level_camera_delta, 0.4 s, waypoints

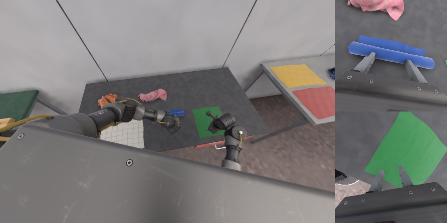R 302 750 308, -5 97 26, 58 -19 80, 40. L 12 788 405, -11 71 70, 99 1 15, 85. Base. Head 12 60. Camera 1623, 0 87 50, 100 0 0

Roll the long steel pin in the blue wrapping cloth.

R500500500 L497497521500500500500 B500500500
